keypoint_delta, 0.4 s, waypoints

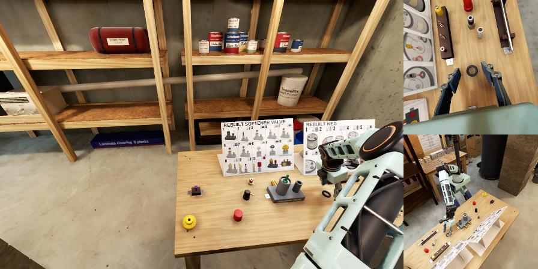R 621 643 499, 43 90 8, 18 0 -98, 61. Base. Camera 696, 0 56 83, 100 0 0

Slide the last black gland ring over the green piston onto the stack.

R500530500502501489498501511 B500500500
